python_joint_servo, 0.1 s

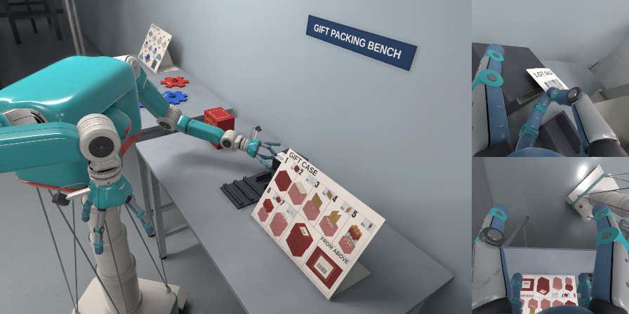R joints 126 100 -115 122 -67 86 129, 338 -397 387, -1 1 -100, 0 100 1, 126, tips 0 -73 123, 72 0 123, 0 72 123, -72 0 123. L joints 15 29 -13 71 -151 1 -7, 624 391 103, 98 -9 -17, 15 -18 97, 0, tips 0 2 121, 77 0 121, 0 -4 122, -80 0 120. Torso joints 606. Base. Camera 672 -862 916, -14 82 -56, 98 20 4
right.servo_j([2.198, 1.745, -2.016, 2.125, -1.171, 1.494, 2.246])
right.gripper.move(0.126)
right.move_thumb(0.000, -0.073, 0.123)
right.move_index(0.072, 0.000, 0.123)
right.move_middle(0.000, 0.072, 0.123)
right.move_ring(-0.072, 0.000, 0.123)
left.servo_j([0.264, 0.507, -0.220, 1.234, -2.628, 0.019, -0.120])
left.gripper.move(0.000)
left.move_thumb(0.000, 0.002, 0.121)
left.move_index(0.077, 0.000, 0.121)
left.move_middle(0.000, -0.004, 0.122)
left.move_ring(-0.080, 0.000, 0.120)
torso.move(0.606)
base.move(0.000, 0.000, 0.000)

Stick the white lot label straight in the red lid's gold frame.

left.servo_j([0.254, 0.476, -0.148, 1.290, -2.401, 0.095, -0.400])
left.move_thumb(0.000, -0.025, 0.095)
left.move_index(0.076, 0.000, 0.122)
left.move_middle(0.000, 0.034, 0.076)
left.move_ring(-0.077, 0.000, 0.121)
